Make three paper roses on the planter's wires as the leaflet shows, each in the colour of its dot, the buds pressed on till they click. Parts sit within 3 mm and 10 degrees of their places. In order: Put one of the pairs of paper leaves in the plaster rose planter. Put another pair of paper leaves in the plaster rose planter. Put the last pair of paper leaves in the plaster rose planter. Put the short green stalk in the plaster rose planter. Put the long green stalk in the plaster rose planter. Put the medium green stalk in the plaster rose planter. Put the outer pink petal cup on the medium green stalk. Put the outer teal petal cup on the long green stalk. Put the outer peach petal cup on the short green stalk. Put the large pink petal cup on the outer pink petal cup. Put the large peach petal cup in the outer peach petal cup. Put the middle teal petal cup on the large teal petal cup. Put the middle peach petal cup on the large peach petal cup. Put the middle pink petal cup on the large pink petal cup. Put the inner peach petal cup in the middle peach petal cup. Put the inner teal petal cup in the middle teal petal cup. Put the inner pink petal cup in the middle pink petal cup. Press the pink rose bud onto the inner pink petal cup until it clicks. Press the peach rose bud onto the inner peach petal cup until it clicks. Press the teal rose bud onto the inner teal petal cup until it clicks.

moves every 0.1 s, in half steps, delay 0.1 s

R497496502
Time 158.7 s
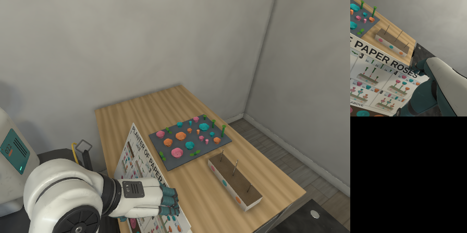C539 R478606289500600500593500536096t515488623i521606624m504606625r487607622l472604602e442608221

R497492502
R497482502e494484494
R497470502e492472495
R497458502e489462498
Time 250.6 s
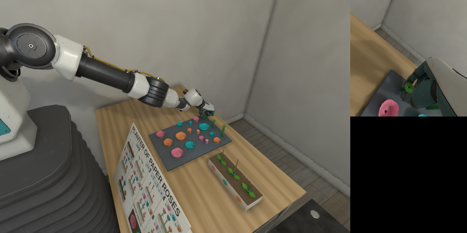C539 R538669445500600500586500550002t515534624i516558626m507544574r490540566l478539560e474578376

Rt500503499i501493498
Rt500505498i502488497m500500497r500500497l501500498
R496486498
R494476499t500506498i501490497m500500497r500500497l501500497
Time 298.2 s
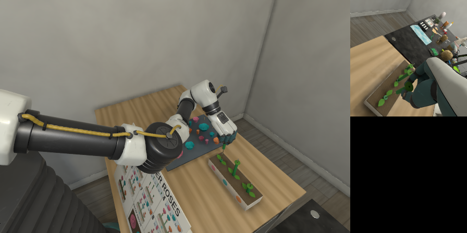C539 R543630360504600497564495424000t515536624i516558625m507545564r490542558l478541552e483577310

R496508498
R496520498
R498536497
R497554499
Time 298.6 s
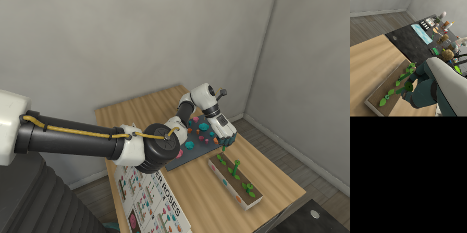C539 R543634360504600497565495424000t515536624i516558625m507545564r490542558l478541552e481579311

R497560499
R496556498
R496540498
R496524498
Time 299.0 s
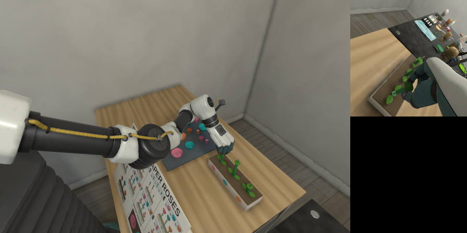C539 R543646360504600497564495424000t515536624i516558625m507545564r490542558l478541552e475584317

R496512498
hold
hold
hold
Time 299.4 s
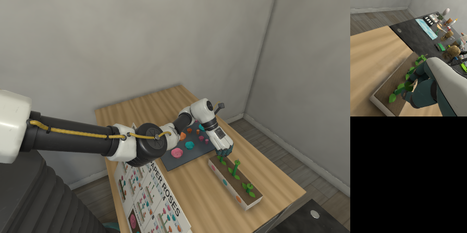C539 R543650360504600497565495424000t515536624i516558625m507545564r490542558l478541552e473585319

Rt500503499i500497499
Rt500499500i500499500
Rt500498500i500502500
Rt500496500i500504500
Rt500489500i499511500m500500502r500500502l500500502
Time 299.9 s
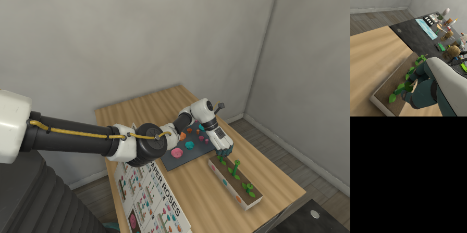C539 R543650360504600497565495424003t515535624i516559625m507545564r490542558l478541552e473585319

R499496498t500489500i499511500m500499505l500500503
Rm500500504r500497504l500500503
Rm500501504r500498504l501498504
Rm500501503r500501503
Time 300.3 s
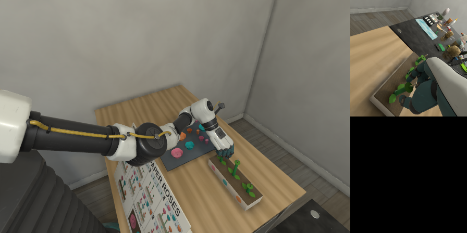C539 R543650360504600497564495424019t515524624i515570625m507544569r490541561l478541555e473585319

Rr500501503l501499503
R496490498m499500502r500500502
R496480498r500499502
R496466498m500500502l500500501
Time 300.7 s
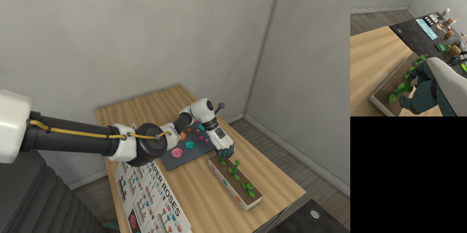C539 R543649360504600497565495424020t515523624i515571625m506545572r490541565l479539559e473585319

R496450498
R498444497m500499501
R498452497m500499501
R496466498
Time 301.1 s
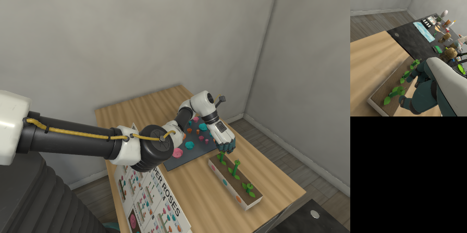C539 R543640360505600497565495424020t515523624i515571625m506544573r490540566l478539560e477582314

R497476499
R497486499
hold
hold
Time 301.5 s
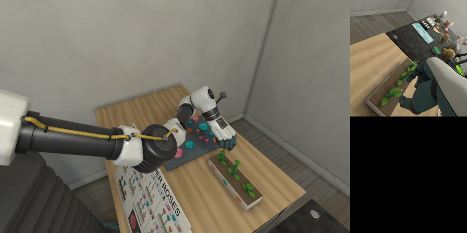C539 R543636360504600497565495424020t515523624i515571625m506544574r490540566l478539560e480581312

hold
Rt500498501i500502501m500500501
Rt500491502i501509502m499500509
Rt500480502i504522502m498514535
Rt500472499i504527499m497544547
Rt500475497i505520498m499558537
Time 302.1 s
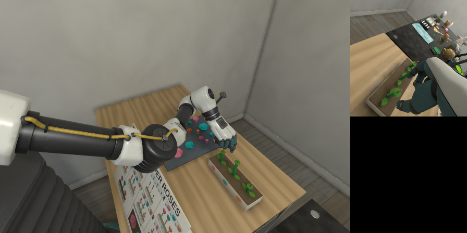C539 R543636360504600497565495424046t515508626i517589628m505549600r490540566l478539560e480581312

Ri505512497m502546514
Rm503523501
hold
hold
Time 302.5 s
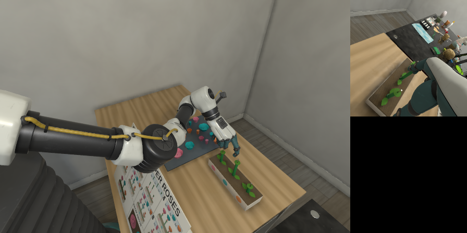C539 R543636360504600497565495424096t515489623i523602625m506604626r490540566l478539560e480581312

hold
R497496502501494502500t500516501i501490500m500488500
R497498507499488503500
R497498514499476506500t500513500i500490499m500488500
R497500521499466510500t500504500i500498499m500495500
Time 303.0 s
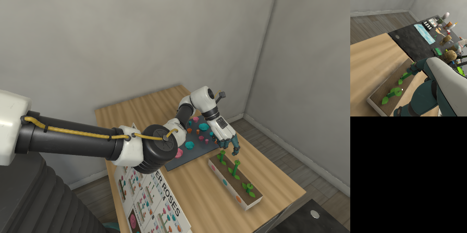C539 R543636361503600497568495427079t515501625i524594626m506596625r490540566l478539560e480581312

R497498528499454513500t500502500i500496500m500495500
R494500535500446514500t500503500i500498500m500499500
R491502534500444514500t500508500i500497500m500498500r500500499l501500499
R488504534500442514500t500502500r500500501l501500500
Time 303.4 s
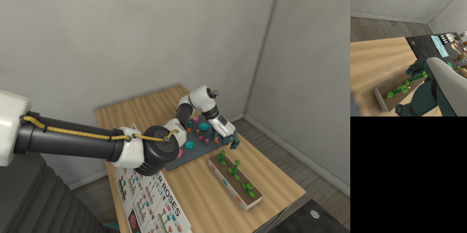C539 R543637367496600496587502451069t515506624i524589625m506590625r490540566l478539560e481580310

R485504533499442513500t500498500m500497500r500500501
R483504532499442513500m500498500
R479506530499442513500
R478506528501442513500
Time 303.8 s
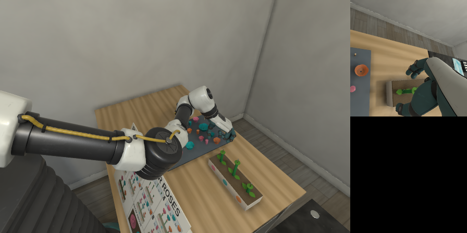C539 R540639374488599491599511491066t515507624i524588625m506588625r490540566l479539560e483579307

R476508525501442513500
R473508524502442511500
R469508522502444511500
R466508521502442511500
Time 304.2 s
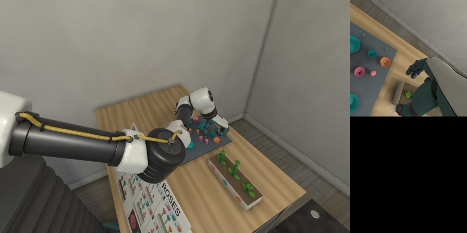C539 R535641379484598485593520532066t515507624i524588625m506588625r490540566l479539560e485577304

R466508517504442510500
R462510515505442508500
R458510512507440507500
R456512509507440507500
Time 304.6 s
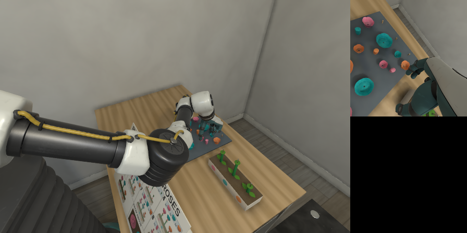C539 R528644383485597481569524568066t515507624i524588625m506588625r490540566l479539560e487575302

R454510506509442506500
R450510503509442506500
R444510498509442504500
R442510494509442504500
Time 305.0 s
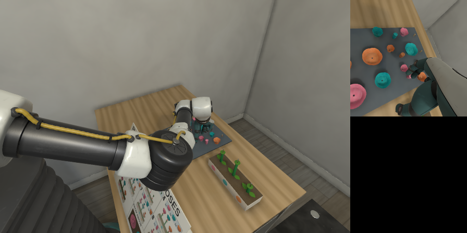C539 R519647385489597480533522592066t515507624i524588625m506588625r490540566l479539560e488573298

R437512490512442504500
R435512487514442503500
R433514481515442502500
R434514478515444502500
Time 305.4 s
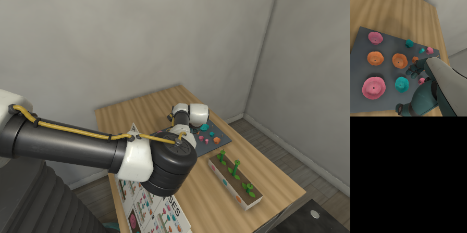C539 R506650383494599485492514599066t515507624i524588625m506588625r490540566l479539560e490570295

R443518477516450499500
R454520479517458497500
R472522485512472497500
R482520490510482496500
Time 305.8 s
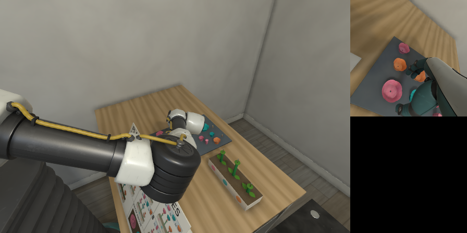C539 R495654379499600496457503590066t515507624i524588625m506588625r490540566l479539560e491569291

R492516495
R496512498
hold
R497500499500500500500
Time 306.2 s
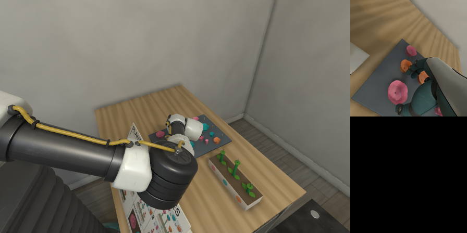C539 R493659378500600500450500587066t515507624i524588625m506588625r490540566l479539560e490572290

hold
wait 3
R498496501
R499496503
hold
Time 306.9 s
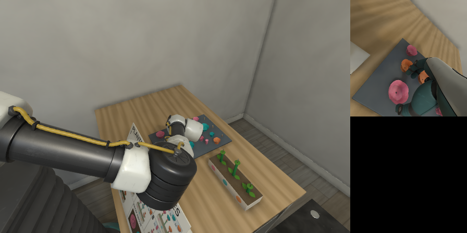C539 R493659378500600500450500587066t515507624i524588625m506588625r490540566l479539560e489572290

hold
hold
R497508499
R496520498
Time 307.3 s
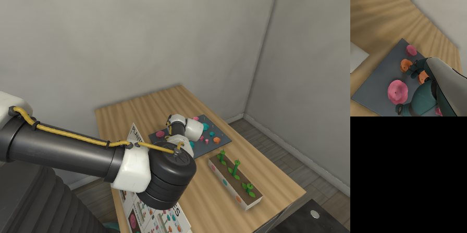C539 R493659378500600500450500587066t515507624i524588625m506588625r490540566l479539560e489573290

R496532498
R497534499
R499526498
R498514501
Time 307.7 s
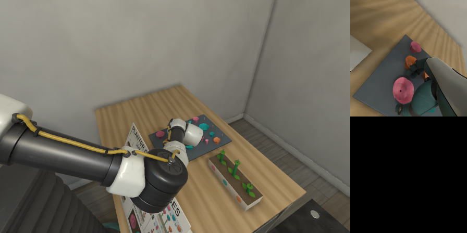C539 R493666378500600500450500587066t515507624i524588625m506588625r490540566l479539560e485579291

R498504501500500500500
hold
hold
Rt500505500i500494500m500495500
hold
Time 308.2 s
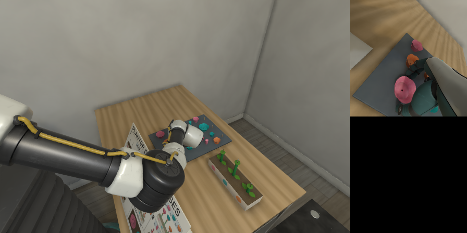C539 R493668378500600500450500587066t515507624i524588625m506588625r490540566l479539560e483581292

Rt500505500i500494500m500495500
Rt500502500i500499500m500499500
Rt500503500i500498500m500498500r500500498l500500498
Rt500501500r500500499l500499500
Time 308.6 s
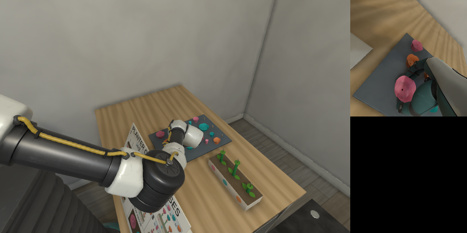C539 R493668378500600500450500587055t515512624i524581625m506582625r490540566l479539559e483581292

Rt500503500i500498500m500498500r500500498l500500499
Rt500503500i500497500m500498500r500500498l500501498
Rr500500497l500501498
Rt500503500m500498500l500500498
Rt500504500
R497494499t500503500
R497486499500502500500t500502500i500499500m500499500
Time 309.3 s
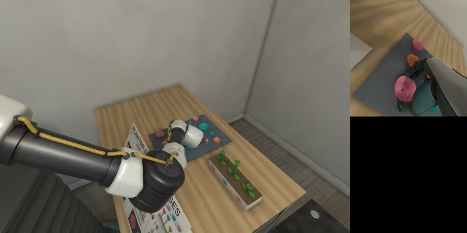C539 R493668378500600500450500587052t515513625i524579625m506580626r490540562l478539556e484581292

R501476502498506501500t500501500r500500501l501500501
R510466508494518502500
R520458513489532502500r500500502
R534456516487544501500l500500501
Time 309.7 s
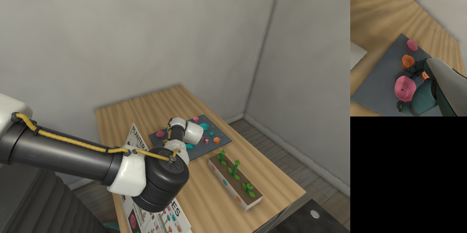C539 R494664379499600498455501589052t515513625i524579625m506580626r490540563l479539557e486578291

R544458517488552500500t501501500
R552462515490558499500m500500499l500500501
R553464514490560499500
R553468509492560498500r500500501
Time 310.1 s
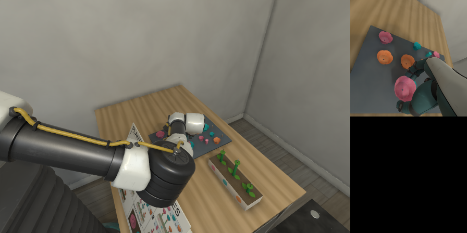C539 R505655382496599490494510599052t515513625i524579625m506580625r490540564l479539558e489573291

R552470507492560495500t500501500
R548472501492558495500
R547470499495560496500t500502500
R544470496495560496500r500500499
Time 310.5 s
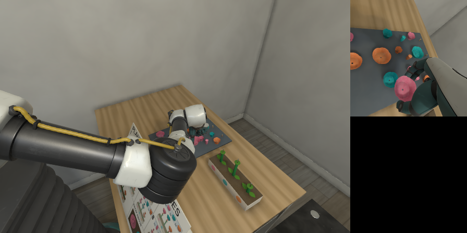C539 R516649383493599486536515592052t515513625i524579625m506580625r490540565l479539558e490572292

R541470493497560495500l500500499
R539470490496560493500
R536470486496558493500
R534470483497560492500
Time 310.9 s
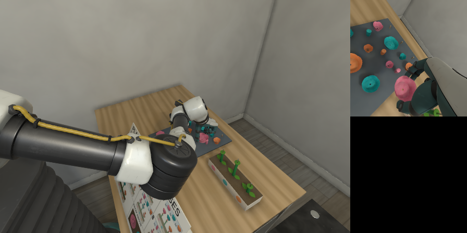C539 R525644381491599487572516568052t515513625i524579625m506580625r490540564l478539558e490571294

R533468481497560492500
R529470479498558494500
R527468476500560493500t499501500
R527468471499560491500
